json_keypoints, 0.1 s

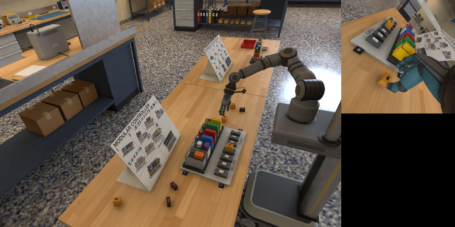R 456 15 76, 0 1 -100, 23 97 1, 46, tips 13 10 104, 18 68 105, 3 68 105. Base. Camera 234 1105 889, 39 -70 -60, -89 -44 -7
{"arm": {"points": [456.4, 14.0, 196.3, 448.5, -17.1, 76.1, 464.0, 46.8, 76.6], "thumb": [12.9, 9.9, 103.8], "index": [17.5, 68.3, 104.9], "middle": [2.9, 68.4, 104.9]}, "base": [0.0, 0.0, 0.000]}

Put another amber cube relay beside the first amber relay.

{"arm": {"points": [456.1, 14.3, 194.5, 448.6, -17.1, 74.4, 464.0, 46.6, 74.6], "thumb": [13.0, 9.8, 103.8], "index": [17.5, 67.6, 104.9], "middle": [2.9, 68.4, 104.8]}}
